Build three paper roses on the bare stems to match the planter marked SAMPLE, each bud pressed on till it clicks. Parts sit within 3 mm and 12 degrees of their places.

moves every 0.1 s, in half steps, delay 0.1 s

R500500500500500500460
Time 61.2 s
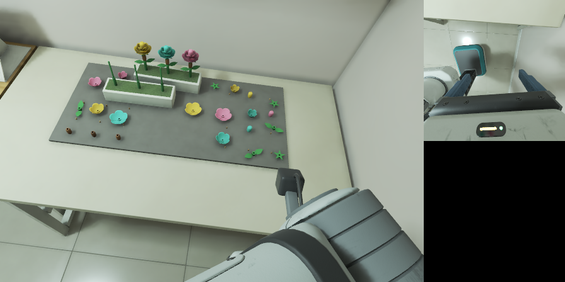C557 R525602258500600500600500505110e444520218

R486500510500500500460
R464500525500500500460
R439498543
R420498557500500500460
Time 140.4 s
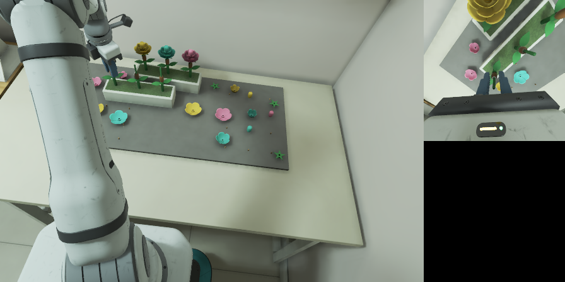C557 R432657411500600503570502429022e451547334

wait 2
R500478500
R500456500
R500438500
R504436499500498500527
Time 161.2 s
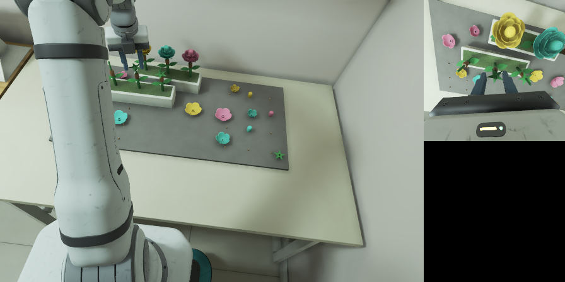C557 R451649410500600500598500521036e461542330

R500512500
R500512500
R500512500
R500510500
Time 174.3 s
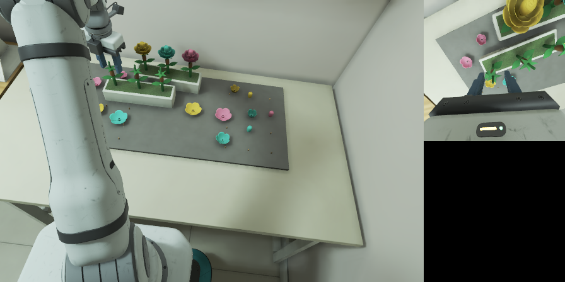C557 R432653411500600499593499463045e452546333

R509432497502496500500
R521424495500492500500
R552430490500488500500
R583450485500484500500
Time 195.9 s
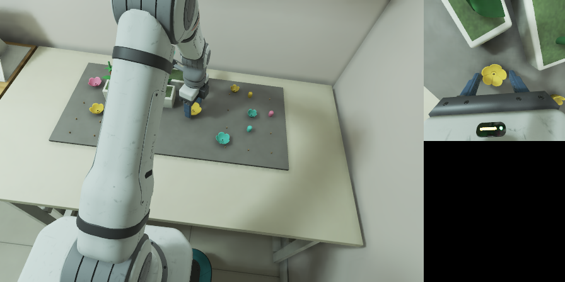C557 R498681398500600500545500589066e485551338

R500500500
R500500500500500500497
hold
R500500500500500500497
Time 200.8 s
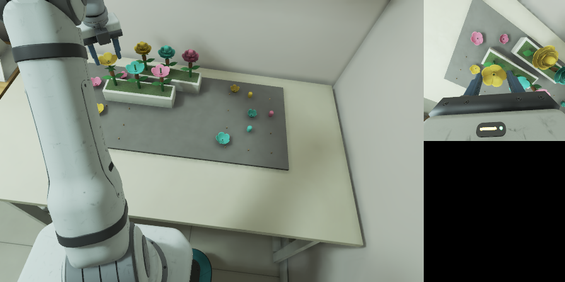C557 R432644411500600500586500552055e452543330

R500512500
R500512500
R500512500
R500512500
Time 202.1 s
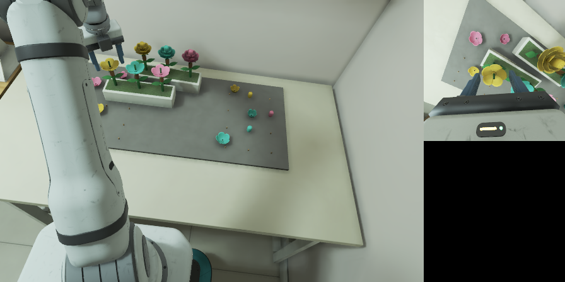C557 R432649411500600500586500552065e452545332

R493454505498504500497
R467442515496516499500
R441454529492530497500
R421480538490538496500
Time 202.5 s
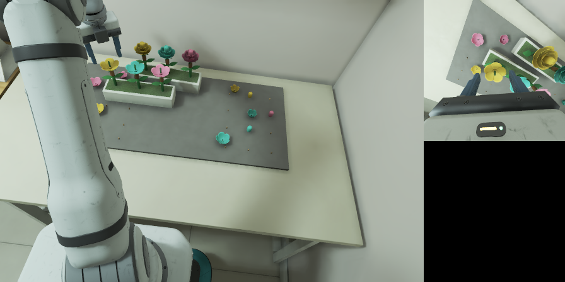C557 R430642412500600499588500548065e451544331

R421506538490540496500
R432536532490540498500
R445560526490540498497
R465588517490538498500
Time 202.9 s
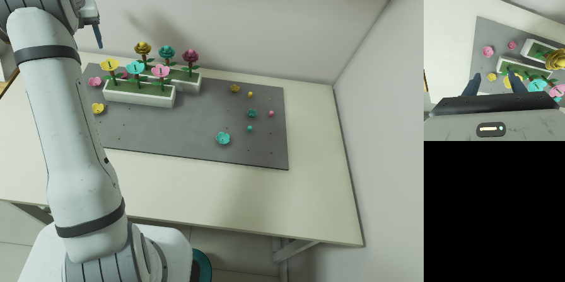C557 R415641420502600492597500523062e443556340

R479602507492534499500
R490606502496522501500
R496596499
R502574500
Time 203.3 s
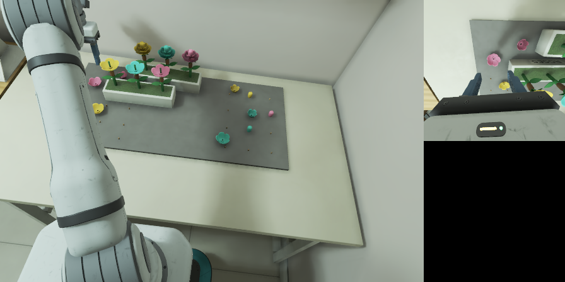C557 R409661422500599486600500500059e439570348

R502550500500500500497
R500524500500500500497
hold
hold
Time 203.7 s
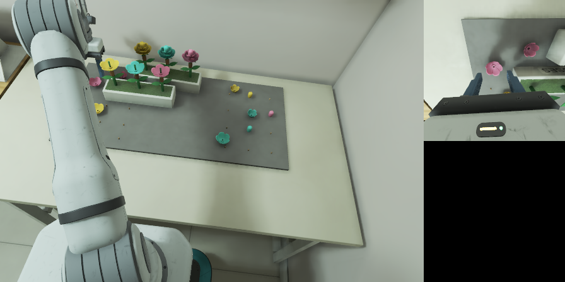C557 R409672422500599485600500499056e438575351

hold
hold
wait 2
R500512500
R500526500
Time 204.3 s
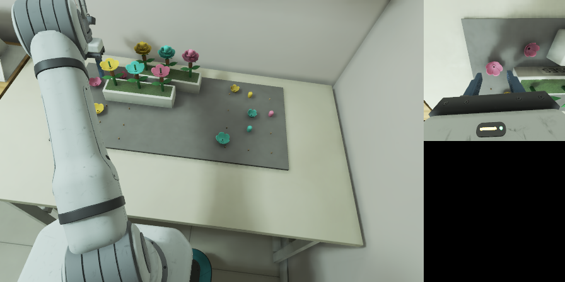C557 R409672422500599486600500499056e438575351

R500534500
R500528500502500500497
R500520498
R500514498
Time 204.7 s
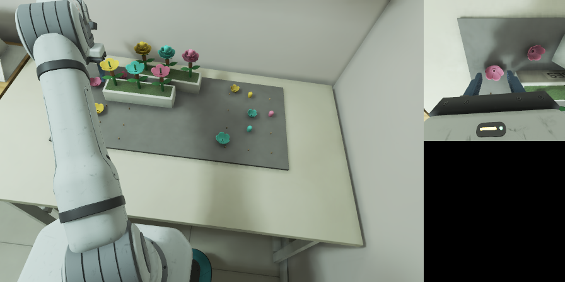C557 R409678422500599486600500499056e438577352

hold
R500502500
hold
R500500500500500500497
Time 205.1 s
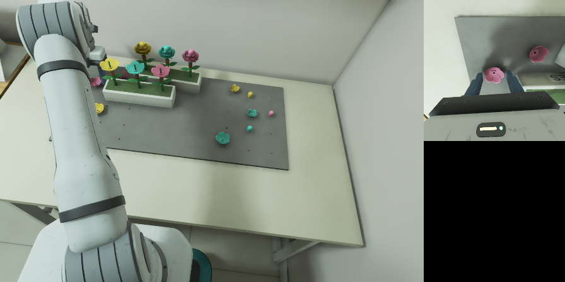C557 R409680422500599486600500499053e438578352

R500500500500500500496
R500500500500500500497
hold
R500498500500500500497
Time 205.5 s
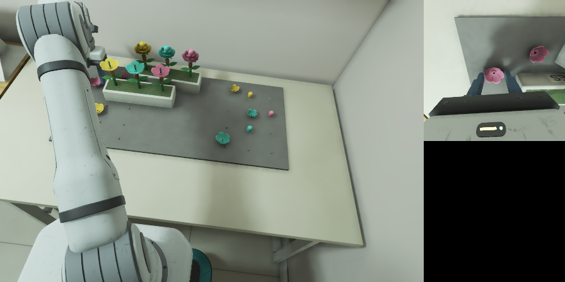C557 R409680422500599486600500499047e438578352

hold
R500500500500500500497
hold
hold
hold
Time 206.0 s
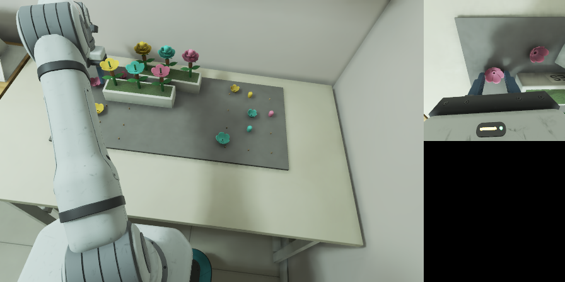C557 R409680422500599486600500499043e438578352

R500476498
R500450498
R500416500
R500400500
R500386500
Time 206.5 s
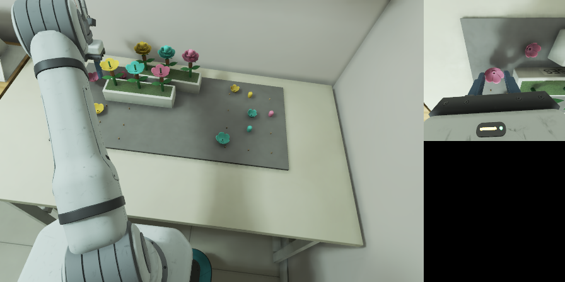C557 R409671422500599486600500499043e438574350

R507384497498502500500
R529392494
R556408488500502500500
R584428481500504500500
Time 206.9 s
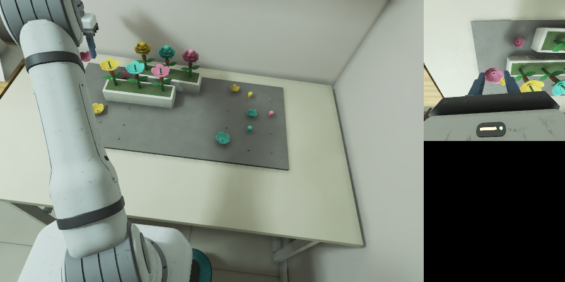C557 R411648421499599486600500499043e441564345

R599444477
R609462476
R613472475498502498500
R615478473498504498500
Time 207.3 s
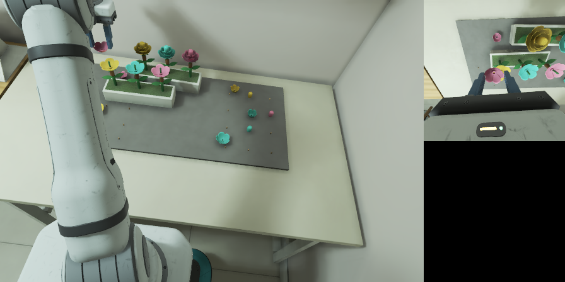C557 R430637417499599486600501497043e451552338

R613484473500504500500
R615492475500504500500
R613500475
R605510476
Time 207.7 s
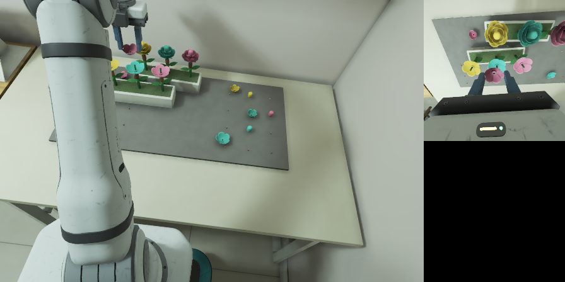C557 R453633412499599486600501494043e462544333

R590518480500502500500
R559526487
R527530494
R507522497
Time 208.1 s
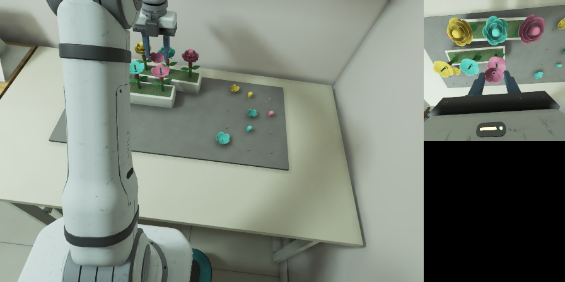C557 R471636408498599486600501493043e470542330

hold
hold
hold
hold
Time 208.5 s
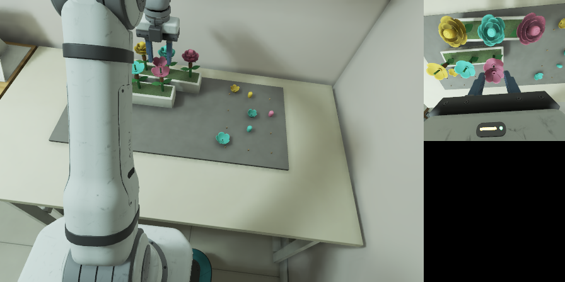C557 R472639408498599486600501493043e471542331

R500500500
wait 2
R500502500
R500506500
R500510500
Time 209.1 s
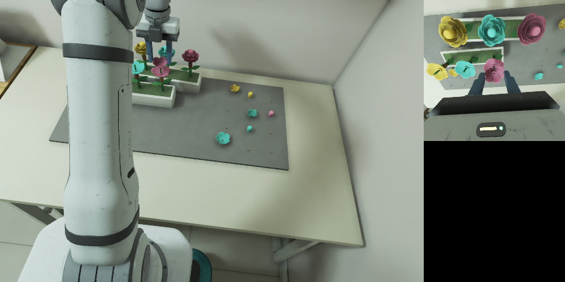C557 R472640408499599486600500493043e470542331

R500510500
R500510500
R500512500
R500512500
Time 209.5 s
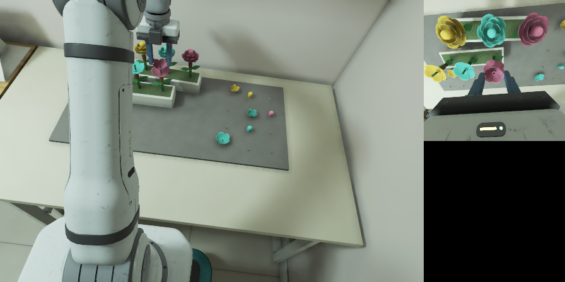C557 R472642408499599486600500493043e470543332

R500512498
R500512498
R500512500
R500512500
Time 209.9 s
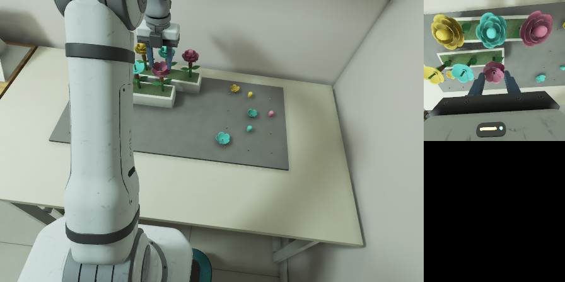C557 R472644408498599486600501493043e471544333

R500510500
R500508500
R500504500500500500510
hold
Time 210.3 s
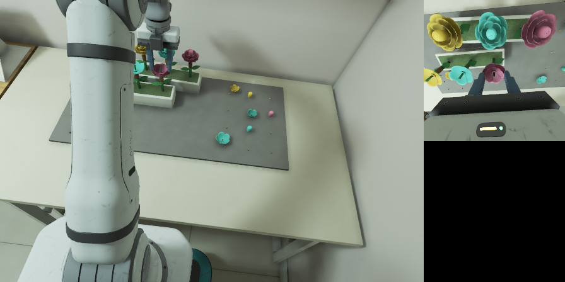C557 R472646408499599486600500493043e471545333

hold
hold
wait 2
R503476496500500498504
R512454490
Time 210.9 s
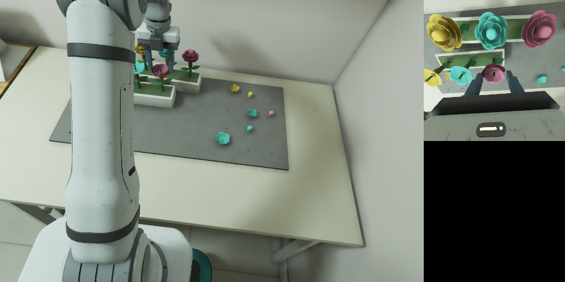C557 R472646408499599486600500493053e471545334

R537452471502500500500
R565470449504500501500
R582494438504500501500
R585510434506500499500
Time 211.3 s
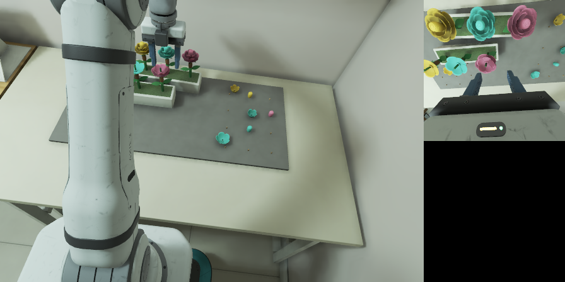C557 R478639403499599487600500493057e473539327

R583526434506500499500
R583534436506498499500
R580540438504498499500
R580544440506500499500
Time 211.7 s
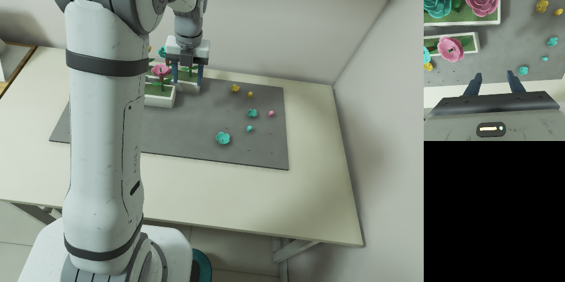C557 R495643389499600492600500493057e480533318

R578550439506500499500
R576554441506500499500
R571562444504498499500
R565568449504500499500
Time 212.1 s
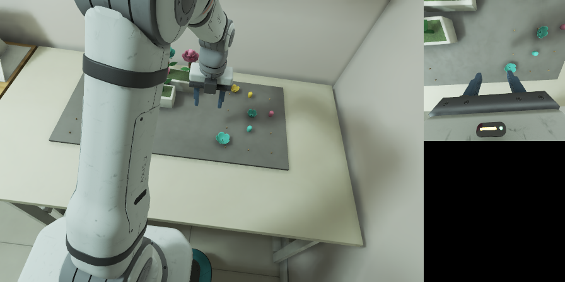C557 R511653377499600496600501493057e487532314

R553570458504500499500
R539568470504500499500
R521556483
R509540495
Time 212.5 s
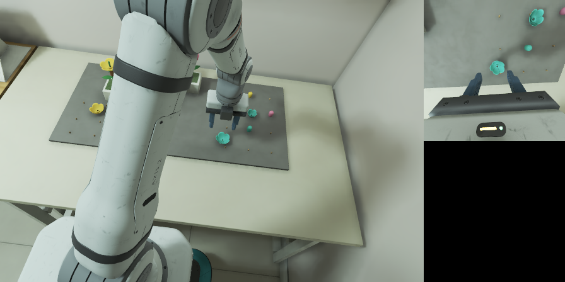C557 R522667369499600499600501494057e495536316

R502520498
hold
hold
hold
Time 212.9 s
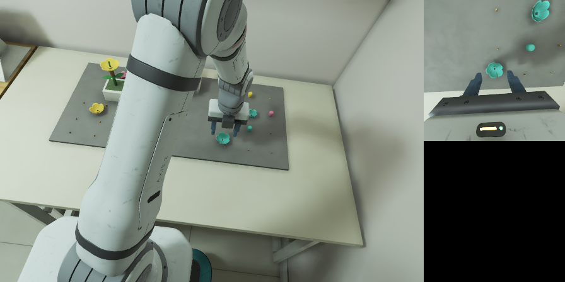C557 R523672368500600500600500494057e497538319

hold
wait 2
R500512500
R500526500
R500532500
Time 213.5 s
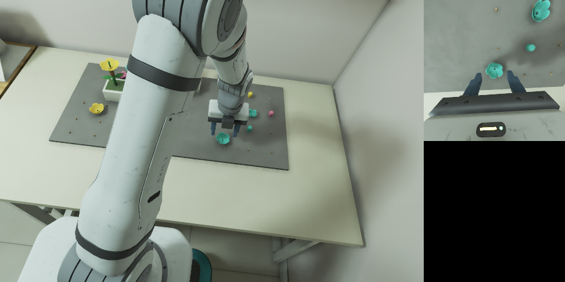C557 R523674368500600500600500494057e497539319

R498528500500500500497
R498522500500500500496
R500516500
hold
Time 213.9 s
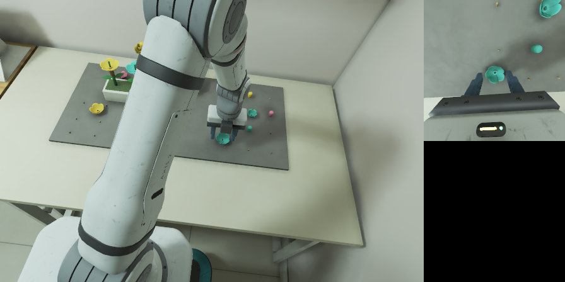C557 R523679368500600499600500494053e499542323

hold
hold
R500500500502500500497
R500500500502500500496
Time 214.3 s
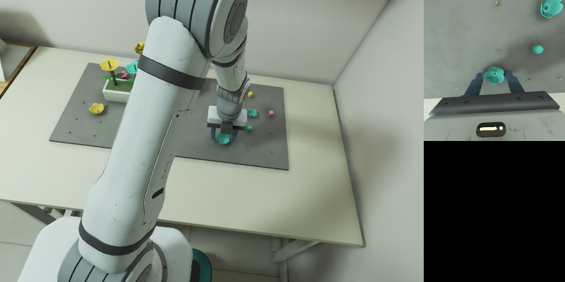C557 R523680368500600499600500494050e500542323

R500500498500500500497
hold
R500500500500500500497
hold
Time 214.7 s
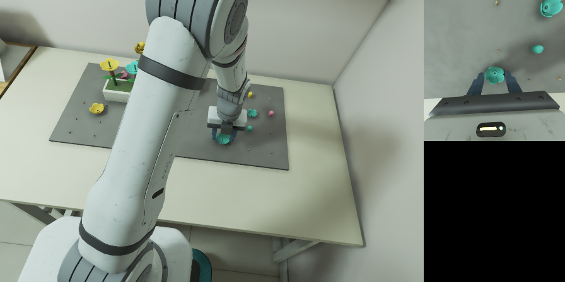C557 R523680368500600500600500494044e500542323

R500498500500500500497
hold
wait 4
R496480501500498500500
R491460505500496500500
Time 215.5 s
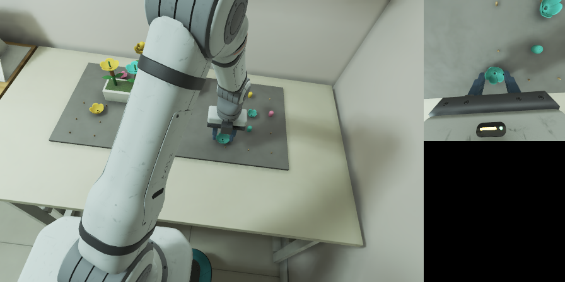C557 R523679368500600500600500494043e500542323

R474438514500492500500
R453430527500488500500
R433428538500484500500
R427430541500482500500
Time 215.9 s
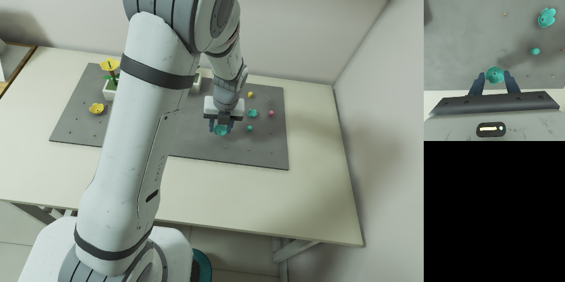C557 R518669371500600500600500499043e494537318

R423434543500482500500
R422436545500480500500
R420440546500480502500
R420442548500478502500
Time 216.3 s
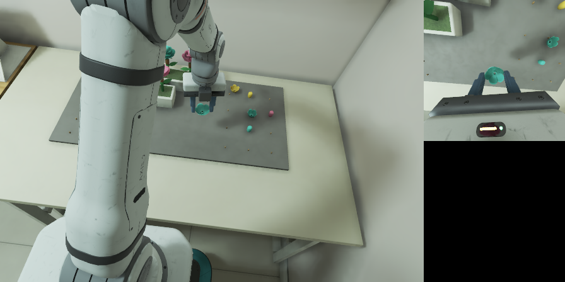C557 R503655379501600500599500512043e483532315

R418444548500478502500
R416446548500478500500
R414448547500480500500
R413452549500480500500
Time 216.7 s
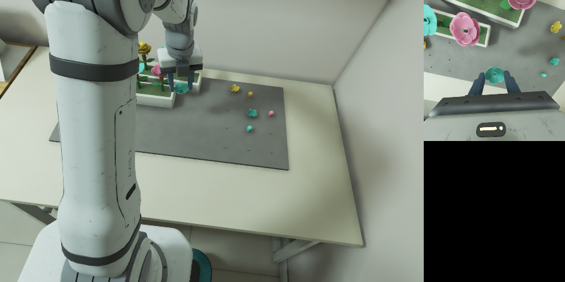C557 R487644389500600500596500527043e476531314

R413456551500480502500
R411460551500480502500
R409468553500480502500
R409480553502482500500
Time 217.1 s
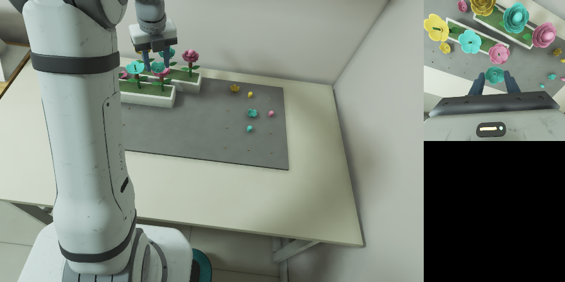C557 R469635399500600499592500540043e469532317

R422506547502484500500
R440526535500488500500
R467536519500492502500
R487534508
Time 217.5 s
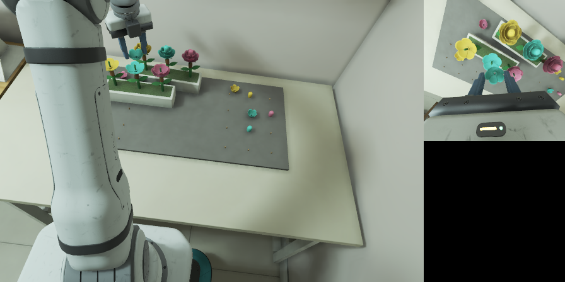C557 R453635408500600499587500550043e462537324

R498520500502498500500
hold
hold
hold
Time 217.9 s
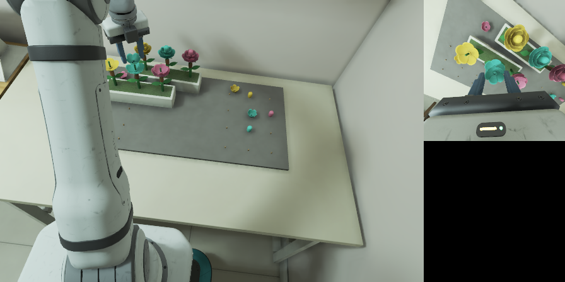C557 R451639409500600500585500552043e461539326

hold
R500500500
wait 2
R500502500
R500506500
R500510500
R500512500
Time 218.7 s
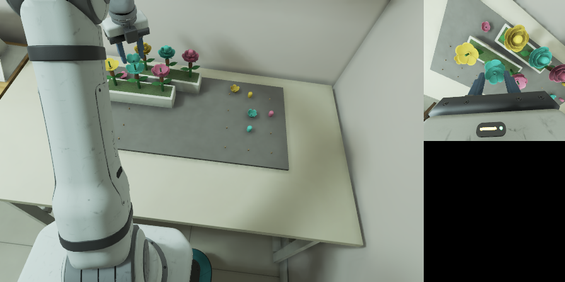C557 R451640409500600500586500552043e461539327

R500512498
R500512498
R500512498
R500512500
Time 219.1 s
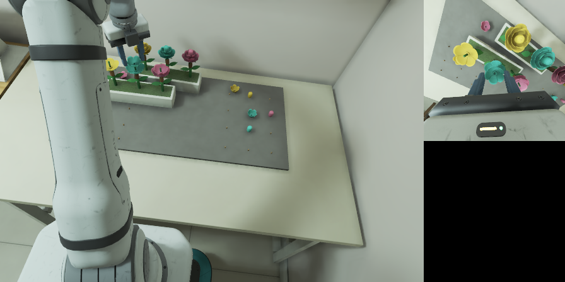C557 R451642409500600500586500552043e461540327

R500512500
R500512500
R500512500
R500510500
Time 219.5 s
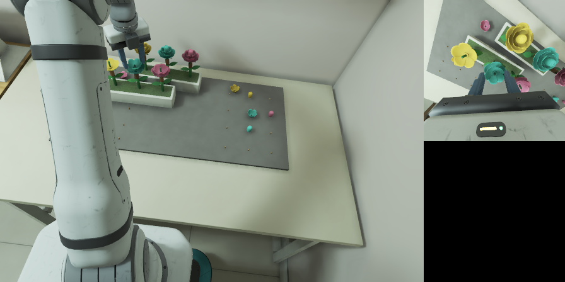C557 R451645409500600500586500552043e461541328

R500506500
R500502500500500500510
hold
R500500500
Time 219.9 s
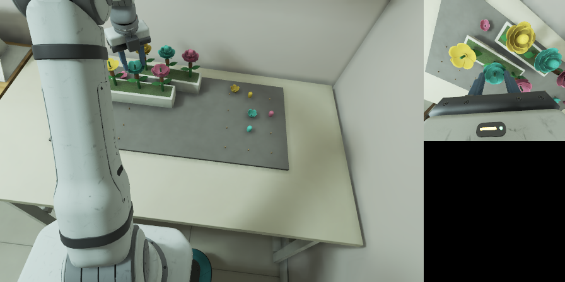C557 R451646409500600500586500552047e461541329

hold
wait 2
R491478495500502500504
R476460486500506500500
R444458469500512500500
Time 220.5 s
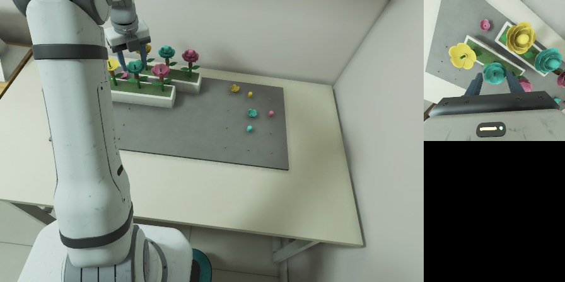C557 R451646409500600500586500551053e461541328

R418476455500518500500
R401496448500522500500
R399512446500522500500
R405534447500522502500
